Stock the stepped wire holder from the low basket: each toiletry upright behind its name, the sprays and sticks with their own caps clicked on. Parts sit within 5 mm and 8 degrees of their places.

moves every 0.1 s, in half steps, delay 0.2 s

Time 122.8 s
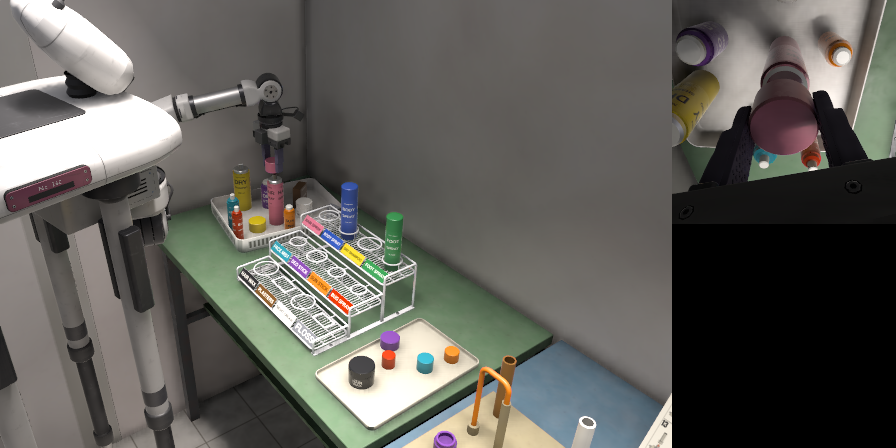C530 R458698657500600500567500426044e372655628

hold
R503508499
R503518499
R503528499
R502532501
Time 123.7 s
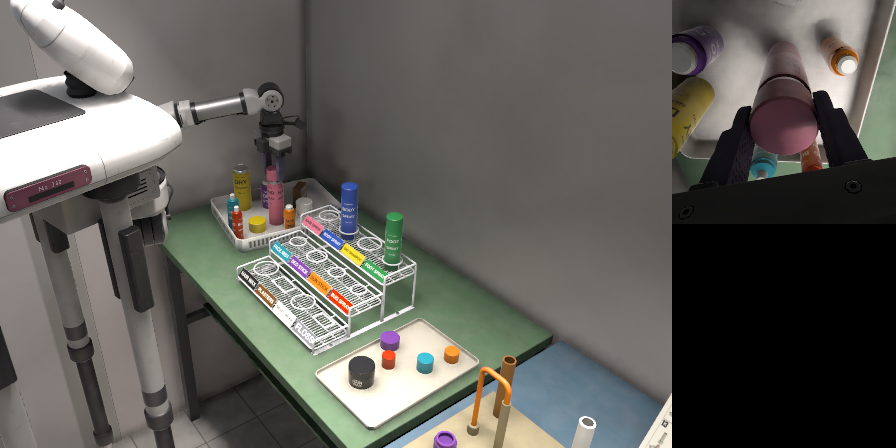C530 R458705657500600500567500426044e372658629

R500524500
R500526500
R499526502
R501526503500500500500
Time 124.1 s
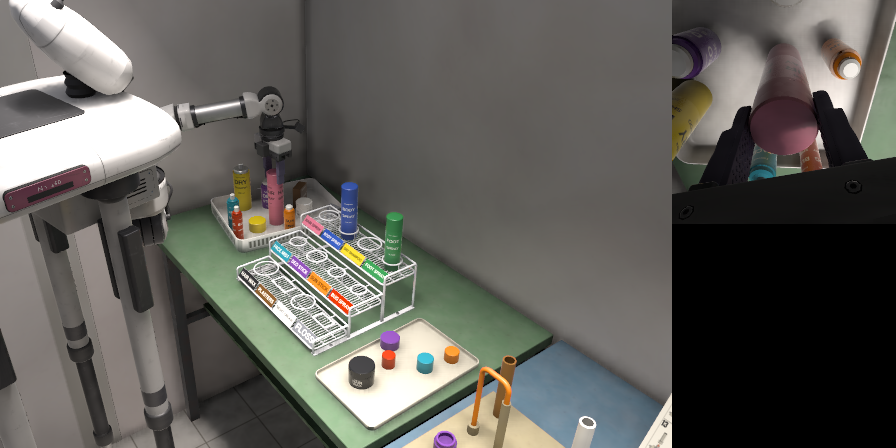C530 R458707657500600500567500426044e372659629

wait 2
R499506502
R499484502
R500442500
R501400498
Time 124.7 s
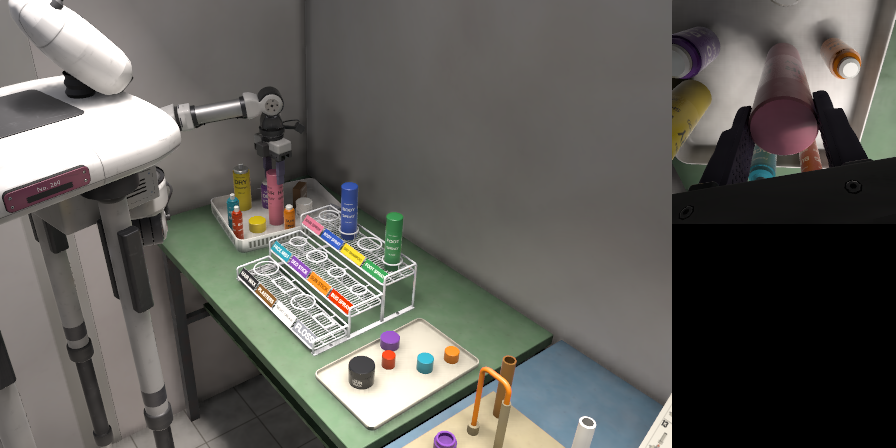C530 R458706657500600500567500426044e372659629

R508382491
R517390480
R538410458
R557430434
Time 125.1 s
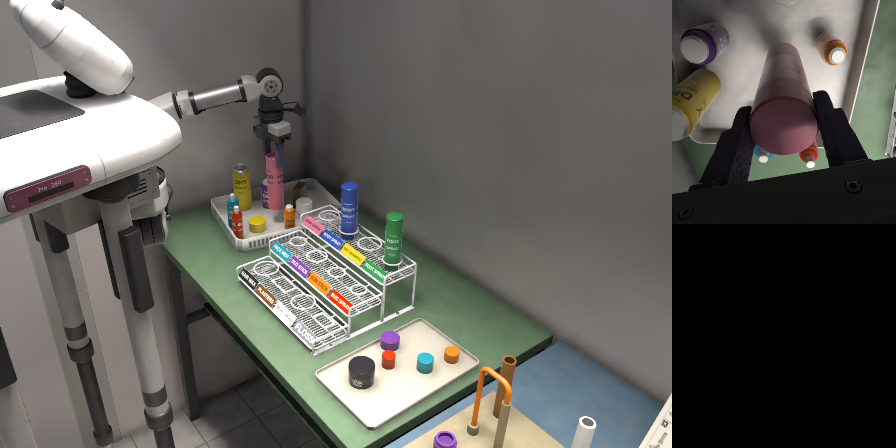C530 R459688656500600500568500426044e375649628

R571444419
R575450417
R575454417
R574460414
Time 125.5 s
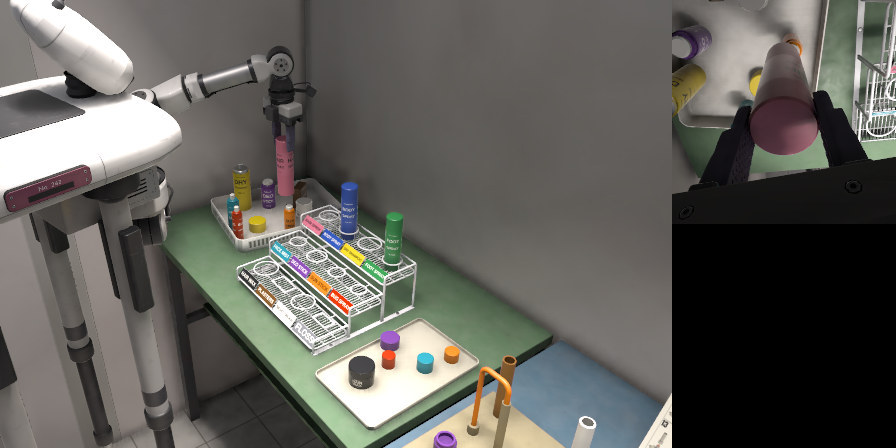C530 R470674643500600500568500426044e386641627

R578468412
R578478412e574472487
R574494419e569478487
R563512429e558490489
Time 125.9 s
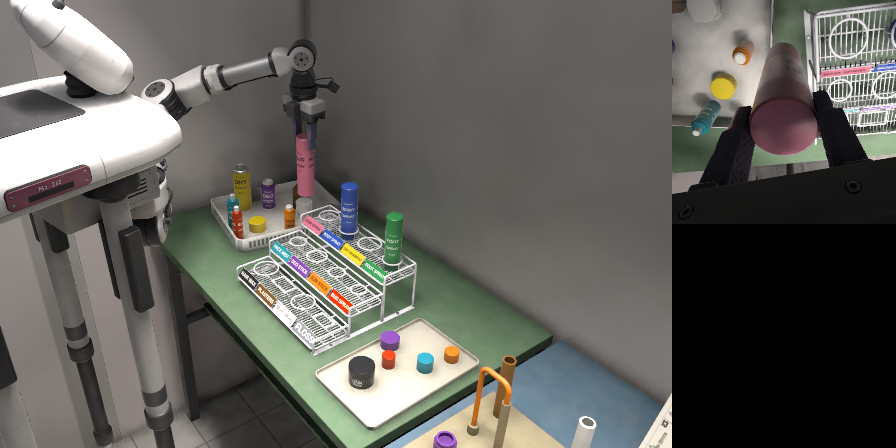C530 R486667626500600500568500426044e401635625

R544530452
R523536474
R507526493
hold
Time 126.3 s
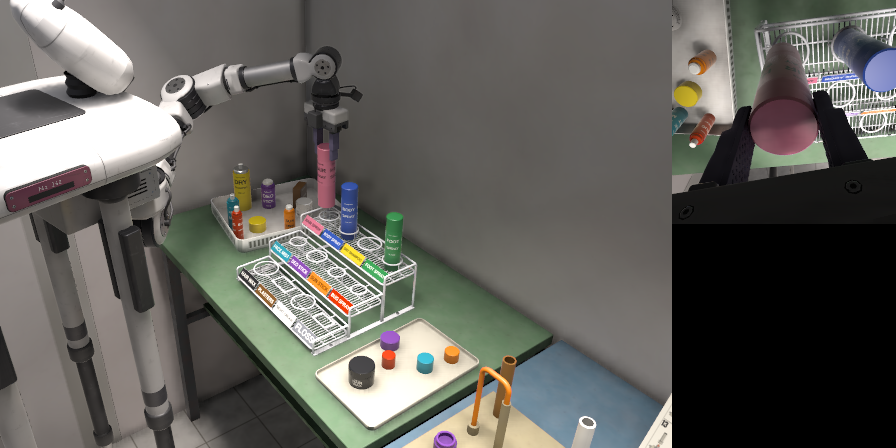C530 R497670614500600501568501426044e409634624

hold
hold
R500506500
R500514500
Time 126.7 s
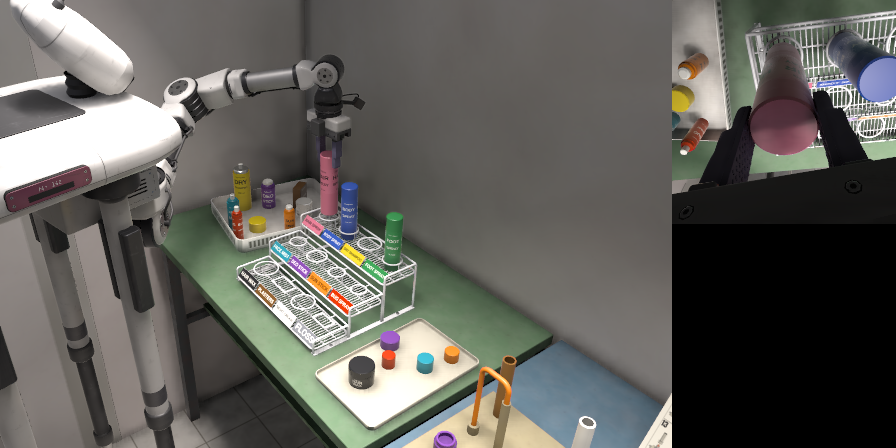C530 R497672613500600500568500426044e409635624

R500528500
R499538502
R499536502
R500526500
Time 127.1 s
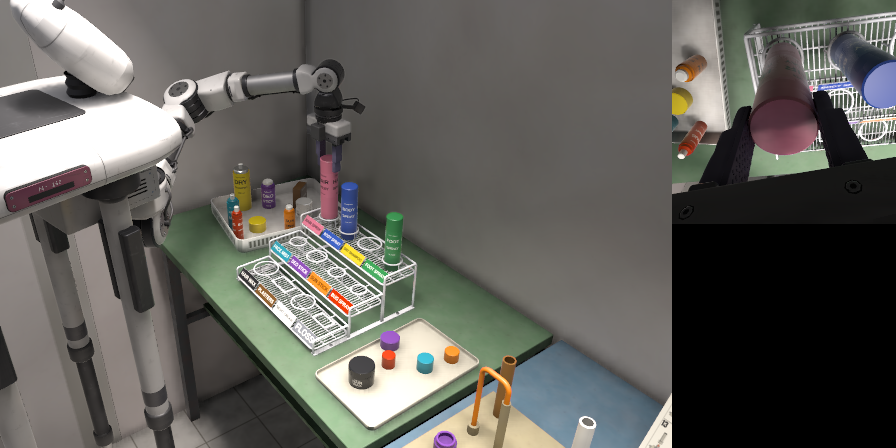C530 R497677613500600500568500426044e409637625

R501512498
hold
R500502500
hold
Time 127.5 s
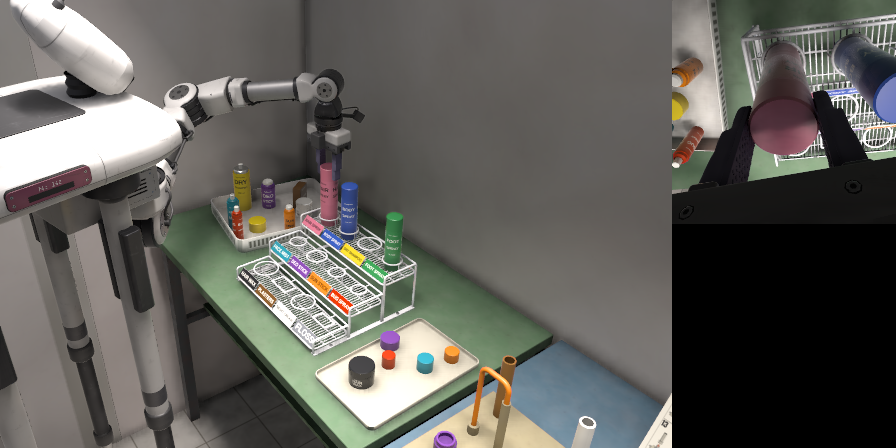C530 R497681613500600501568500426044e409639626

hold
R500500500
hold
hold
hold
R500500500500500500513
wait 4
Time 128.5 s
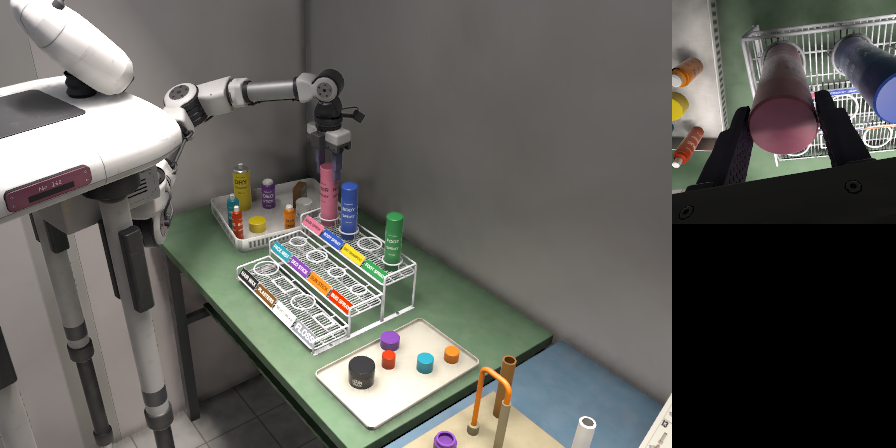C530 R497681613500600500568500426057e409639626

hold
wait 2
R501484498
R500464496
R503440483
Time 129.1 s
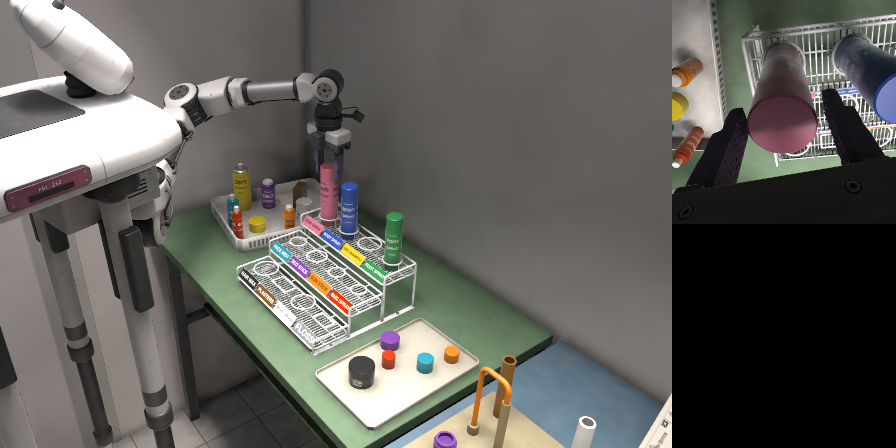C530 R497681613500600500568500426057e409639626

R508430468
R517444438
R526472413500500500492
R532498395
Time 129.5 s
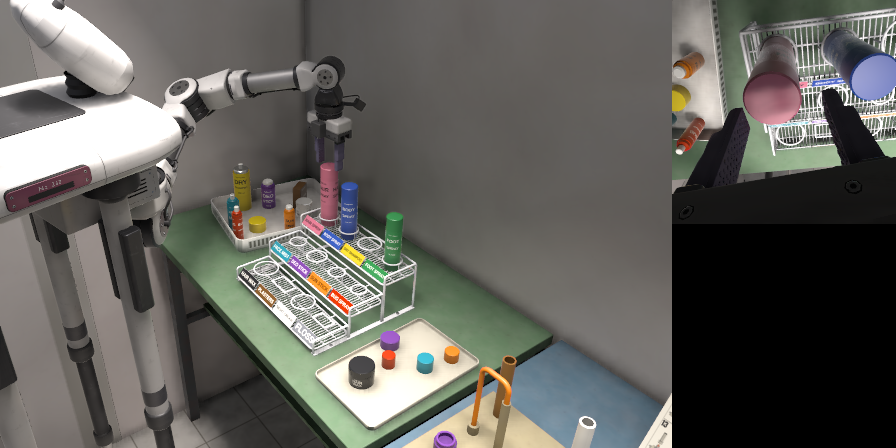C530 R498669609500600500568500426057e412633622

R534512392e559500485
R533522393e568518488
R533530393
R532538395497500501500
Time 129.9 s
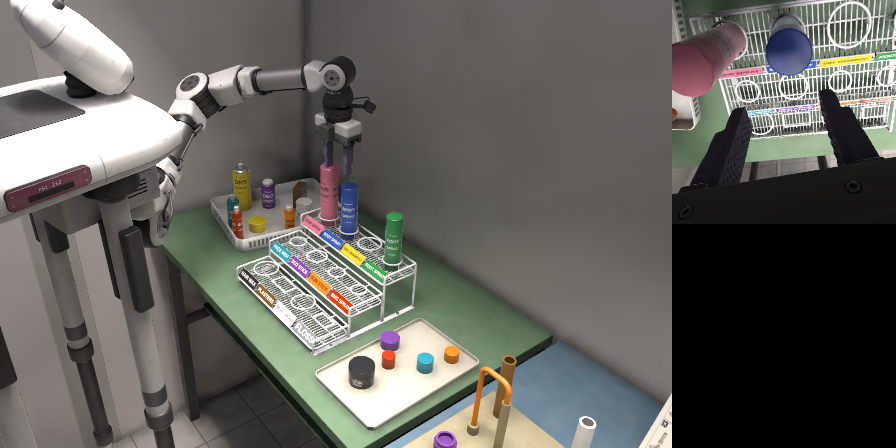C530 R505668588500600501568501426049e424632619

R531544397
R530554403
R528562409e571542480
R529566412e572548479
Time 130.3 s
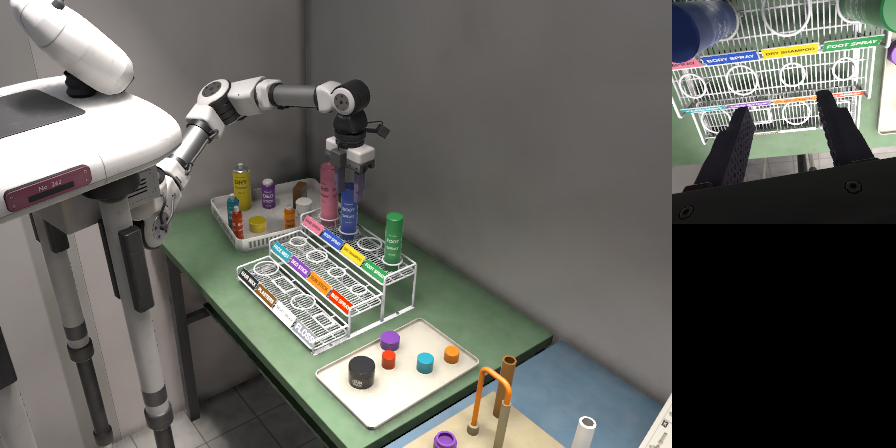C530 R511676567500600500568500426049e437634614

R529568412e569542472
R529568412
R527568411
R527568411
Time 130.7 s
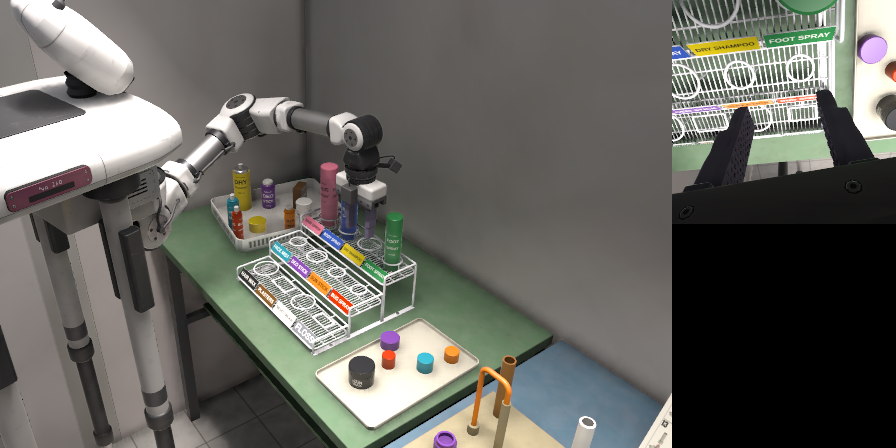C530 R516690549499600500568500426049e451642609

R530568410
R530568410
R530568410498500499500
R527566411
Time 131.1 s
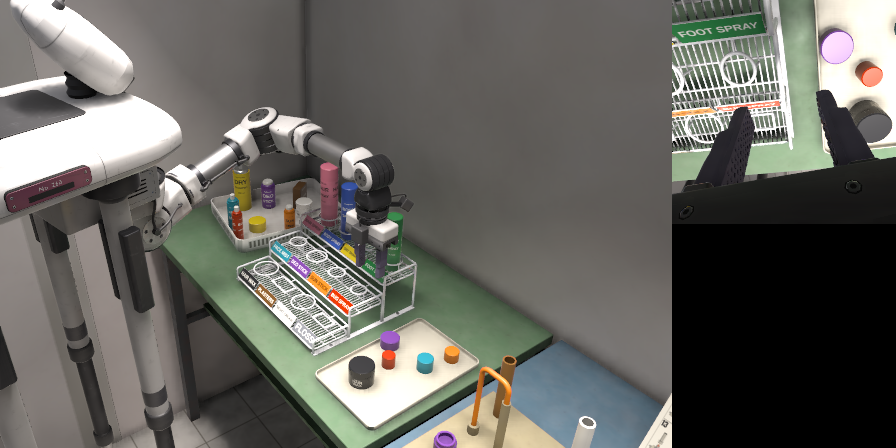C530 R522703531499600501567501426049e464647598

R529568412
R525574421
R521578435
R513568461
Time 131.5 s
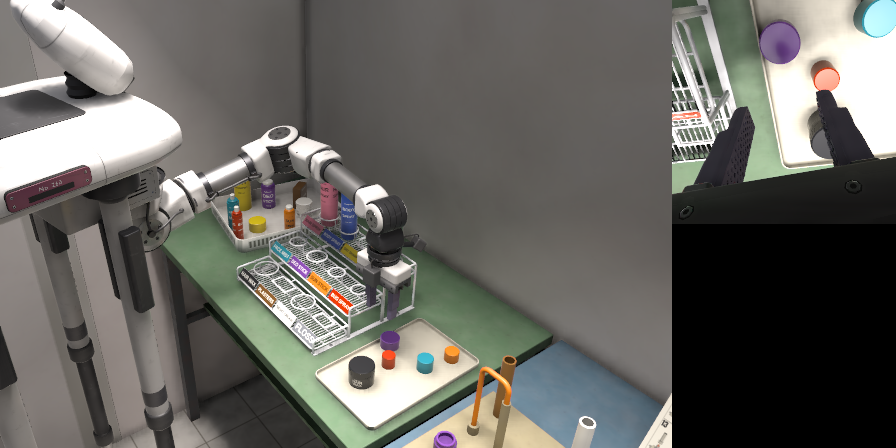C530 R527717513500600500567500426049e475655585

R507550481
R503528495
hold
hold
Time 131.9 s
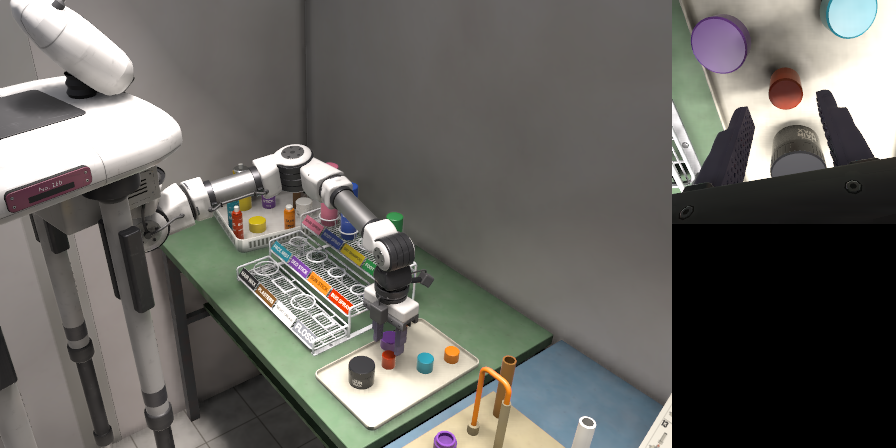C530 R530730506500600500567500426049e478660581

hold
hold
R500508500
R502518501
R502534501
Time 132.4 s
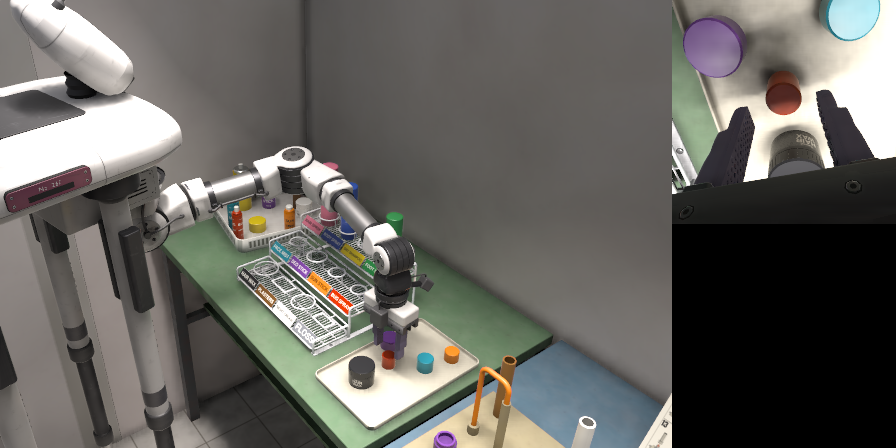C530 R530730506500600500567500426049e478661581

R500544500
R500542500
R500530500
hold
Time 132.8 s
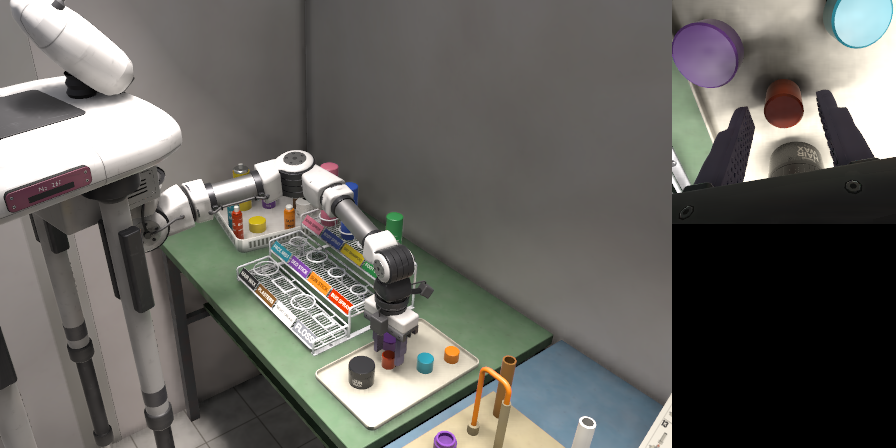C530 R530738506500600500567500426049e479664581

hold
R500500500
R500500500500500500466
hold
hold
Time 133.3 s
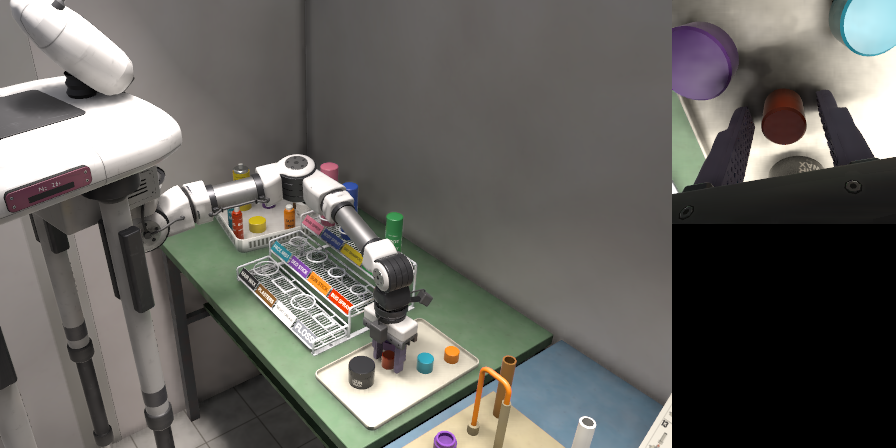C530 R530740506500600500567500426049e479665581

hold
hold
hold
hold
hold
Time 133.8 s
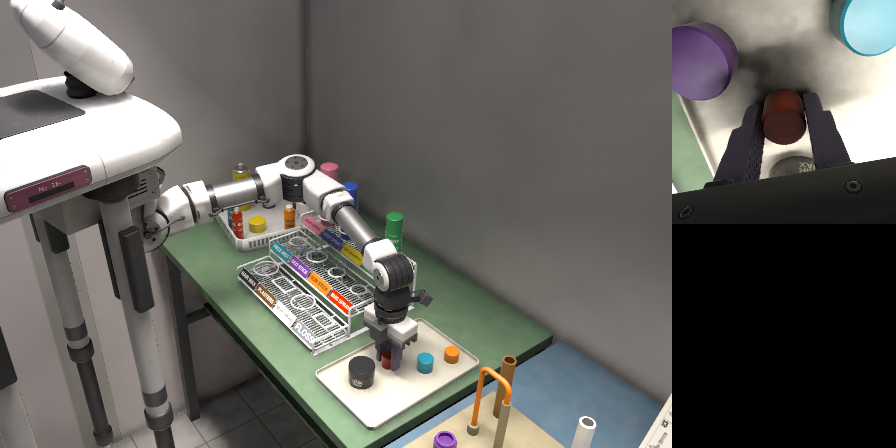C530 R530740506500600500567500426029e479665581

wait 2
R500482500
R500460500
R499430502
R493412507
R479406527
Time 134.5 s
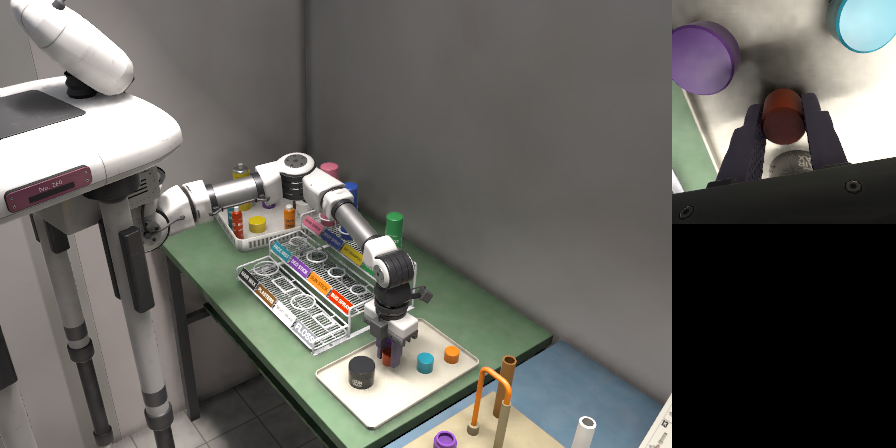C530 R530735506500600500567500426028e478662581

R461414548
R445432570
R436450580
R431472589
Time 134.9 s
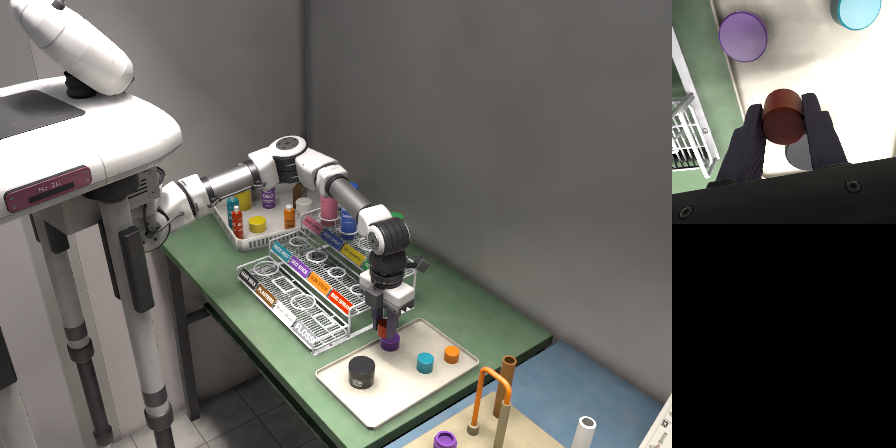C530 R525717513501600500567500426028e471652590

R427488591
R426494593
R426494593
R426494593
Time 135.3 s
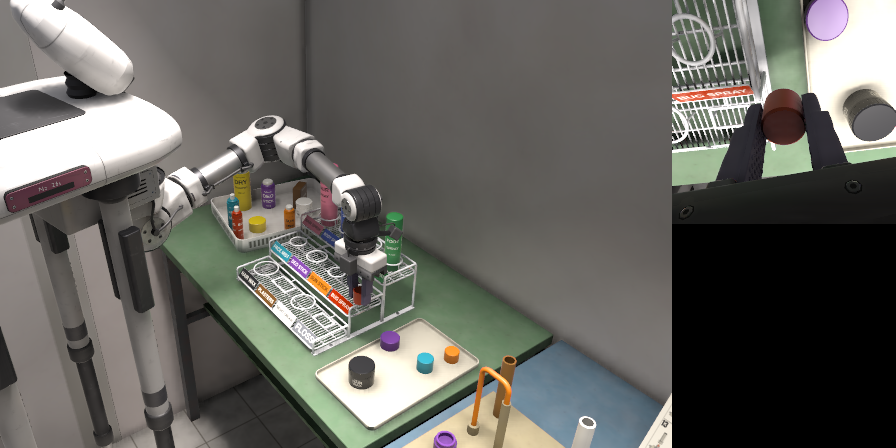C530 R511712530501600499567499426028e456649607

R426494593
R428494594502500501500
R429494592
R429494592
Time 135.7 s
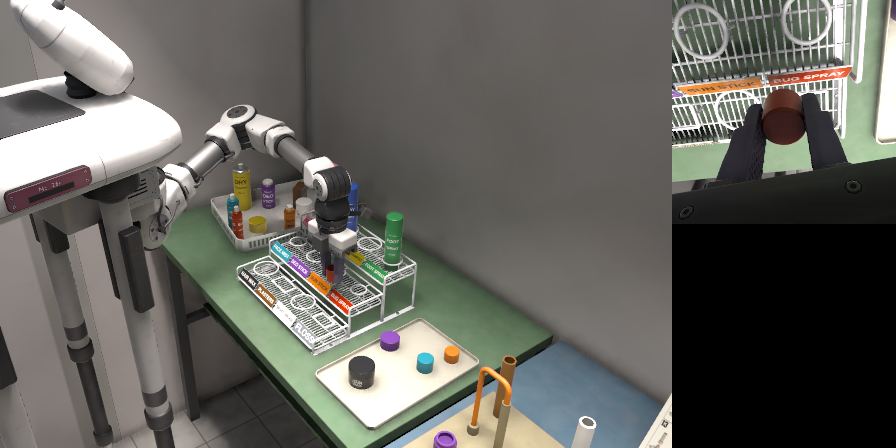C530 R497710549501600499567499426028e436649621

R427494591
R427494591
R427494591501500503500
R429492592
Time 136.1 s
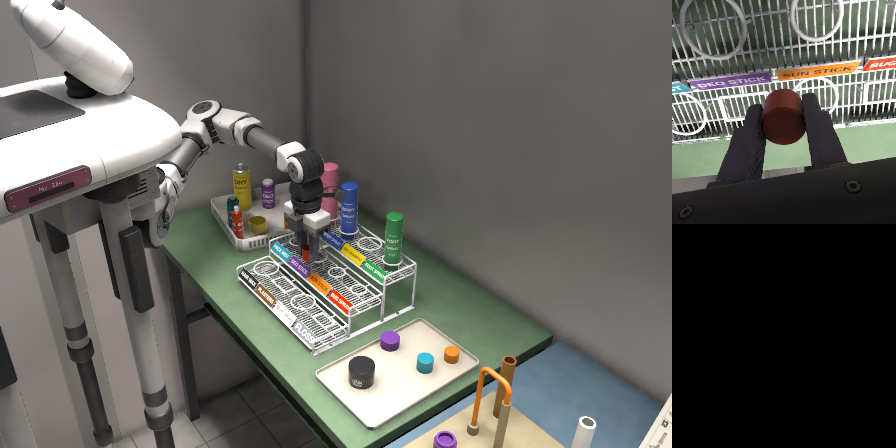C530 R482708567501600499567499426028e411651630

R429492592
R429492592
R429492592e378518488
R429492592e383516479
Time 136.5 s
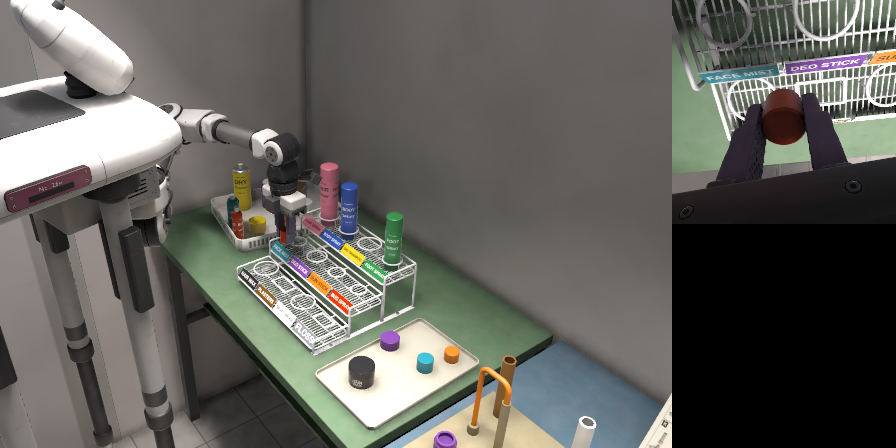C530 R468707586500600499567499426028e386656631

R429492592
R429492592502500501500
R430492591e406514465
R430492591e412482455
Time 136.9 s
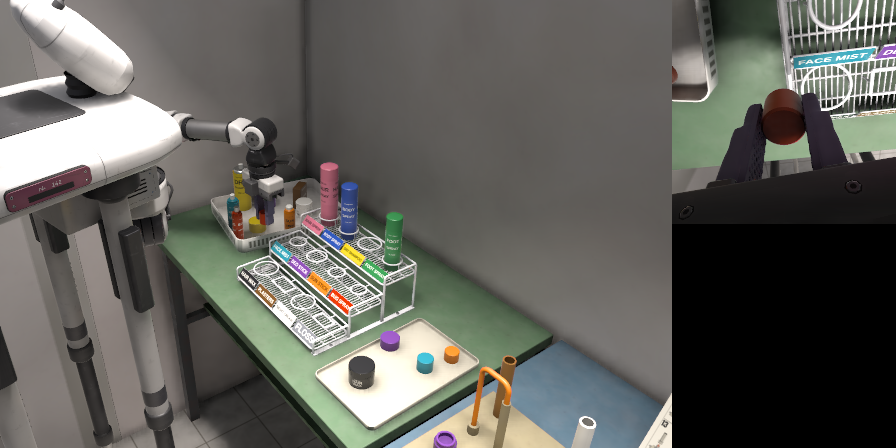C530 R454705604500600499567499426028e364660626

R430494591e422480454
R436504585e439496462
R444518571
R463532548
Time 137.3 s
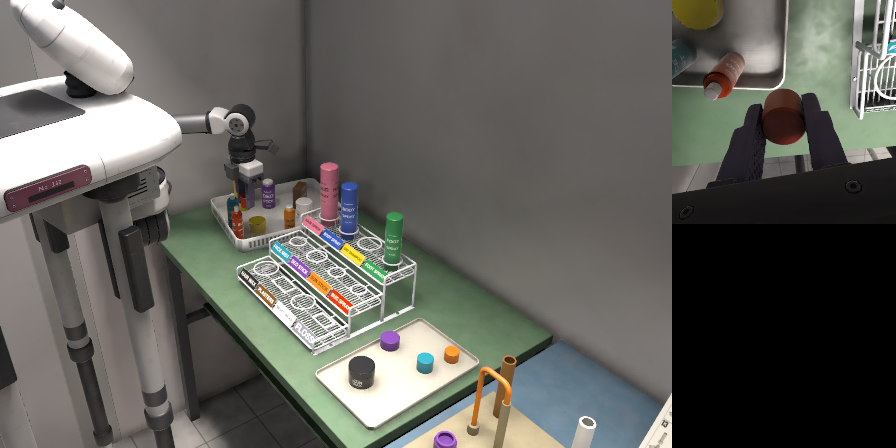C530 R439704623500600499567500426028e348659618

R481534526
R495526508
hold
hold
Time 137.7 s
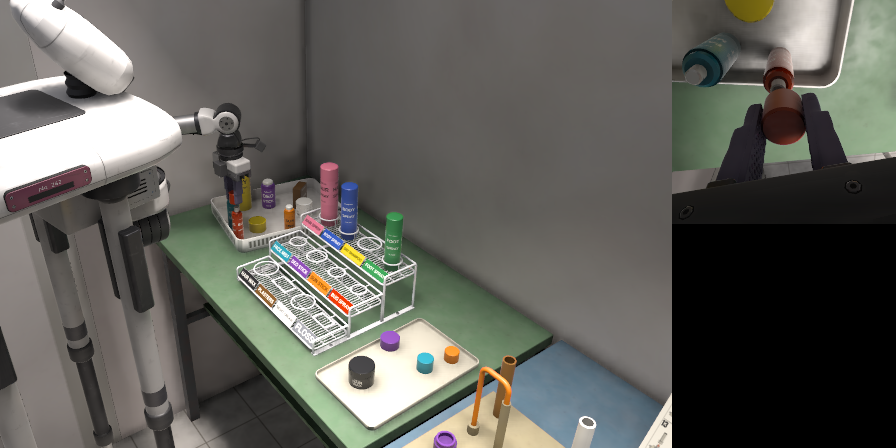C530 R433710631500600499567500426028e344663616

hold
R502508504
R506516506
R506526506
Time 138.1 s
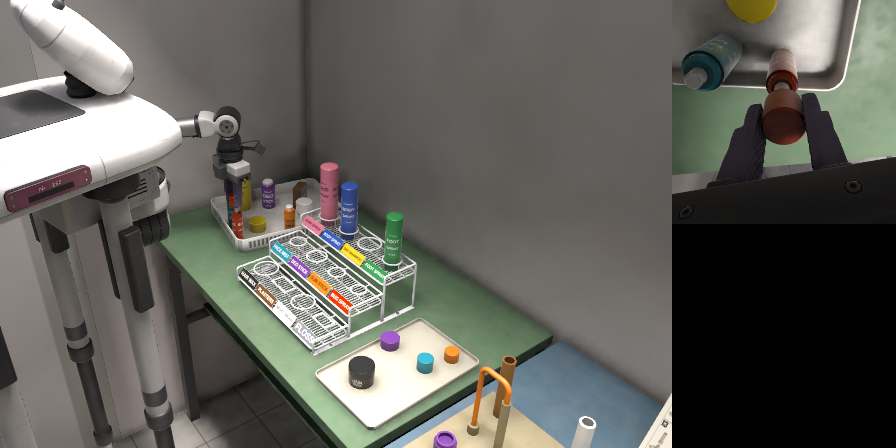C530 R433711632500600500567500426028e344663616

R503530502501500498500
R502528501
R500522500
R500520500
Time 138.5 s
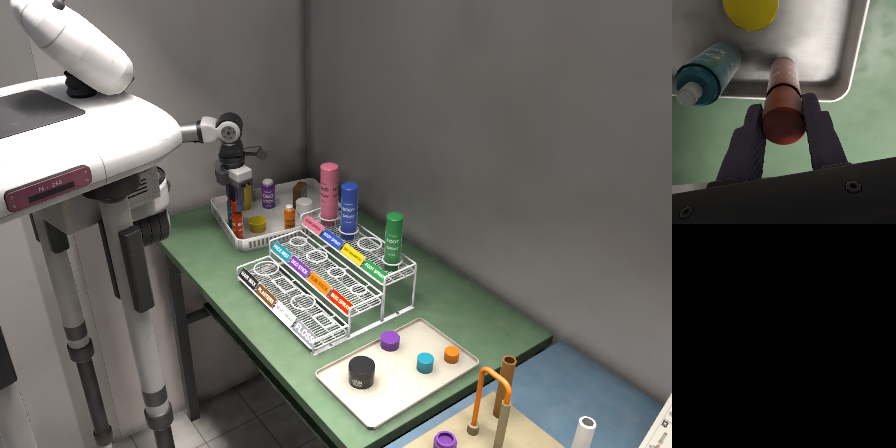C530 R434717632500600500567500426028e344666616

R500526500
R499524502
R501530503
R501532503
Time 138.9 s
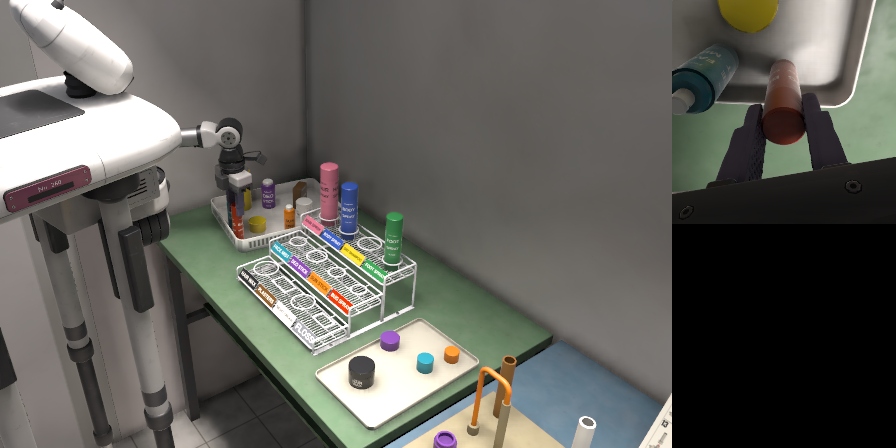C530 R434719632500600500567500426028e344667616

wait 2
R500514500
R500492500
R500456500
R502416497
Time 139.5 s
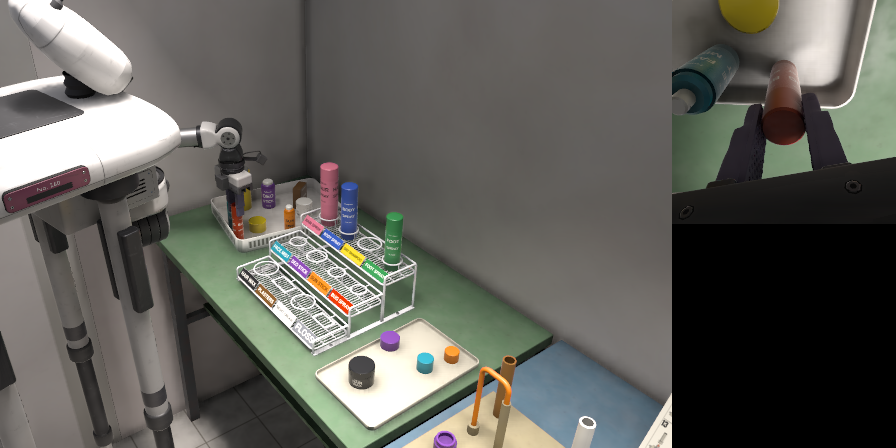C530 R434719632500600500567500426028e344667616

R512400484
R528412470
R550438449
R567458431
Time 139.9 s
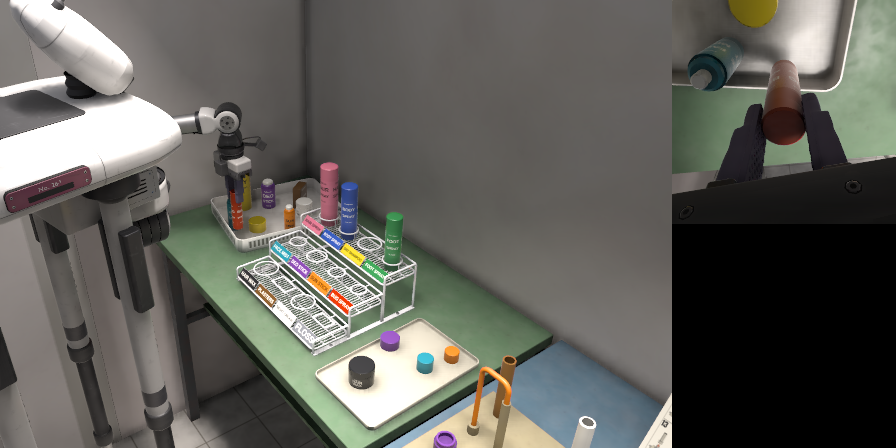C530 R435703630501600500567500426028e347658617

R576470420
R578472419
R578476419
R577482418
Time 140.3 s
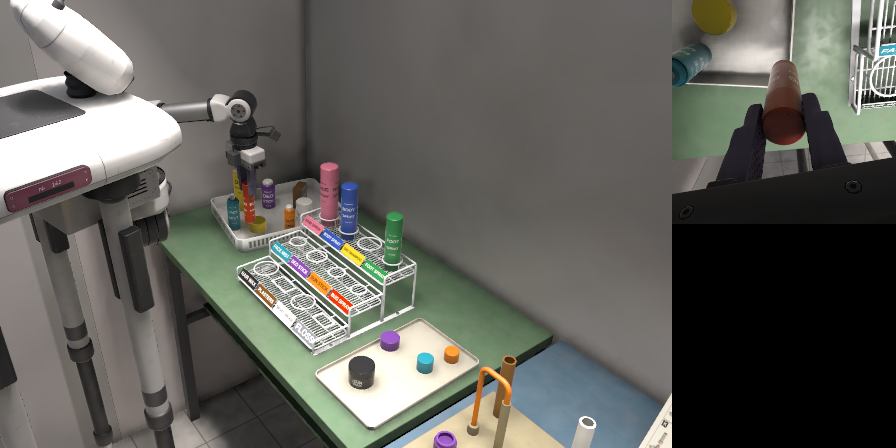C530 R448695617500600500567500426028e361649623

R577490418
R579494417
R579496417e605462506
R579496417e613484507
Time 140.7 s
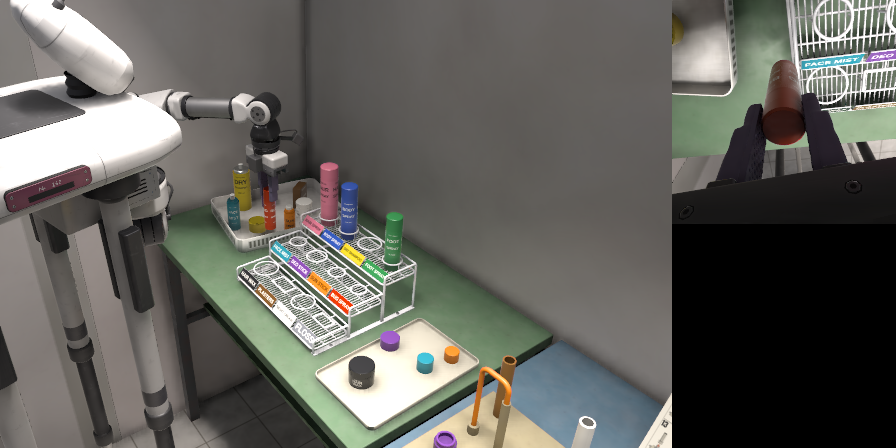C530 R464691600500600501567500426028e380642626

R579496417e621502507
R579496417498500499500e620504499
R579496417e617492486
R579494417e621510483
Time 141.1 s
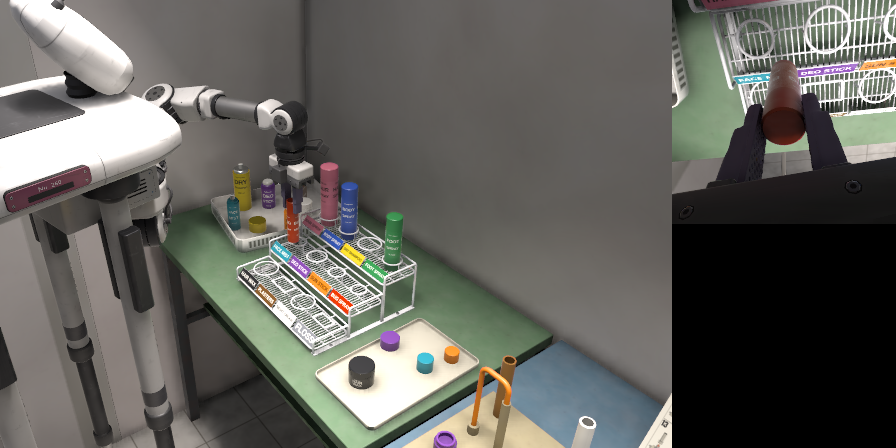C530 R480691584500600500567500426028e403640627

R579496417e621514476
R579496417
R579496417
R578496419
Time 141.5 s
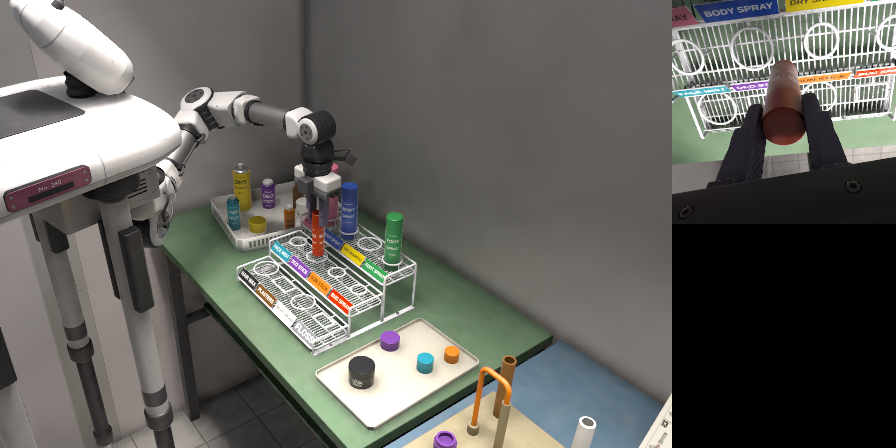C530 R496690567500600500567500426028e427641622

R572506425
R563518436
R541532457
R522536480498500499500
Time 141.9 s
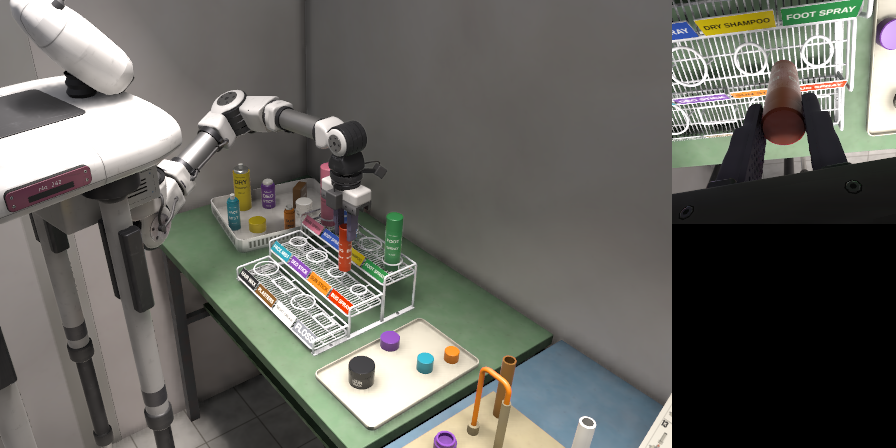C530 R510690551499600501567501426028e446640611

R506526494
hold
R500500500
hold
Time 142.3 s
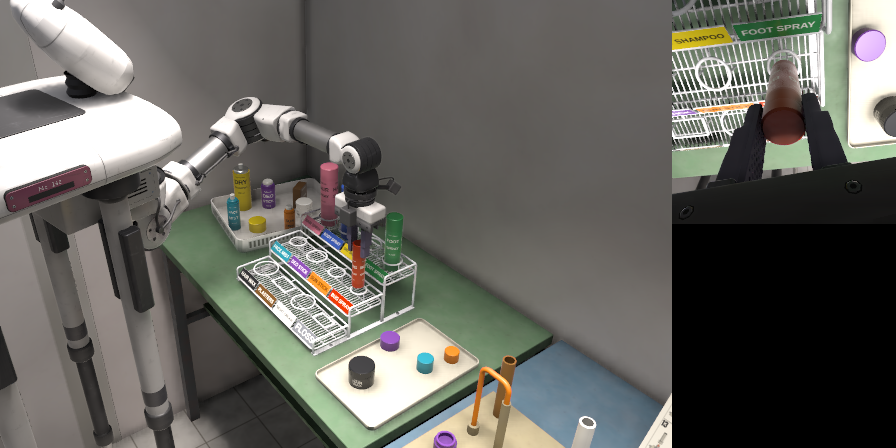C530 R515696547500600500567500426028e449642610

hold
R500506500
R502514501
R502528501
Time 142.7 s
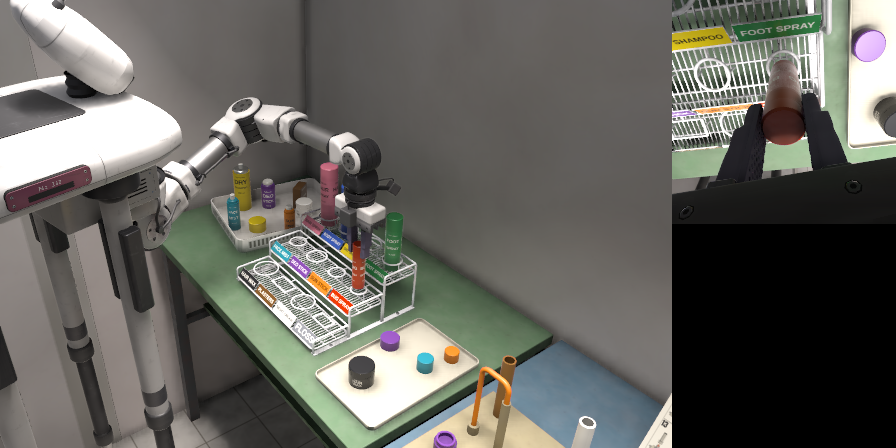C530 R515696547500600500567500426028e449642610

R502538501
R500536500
R500526500
R500514500
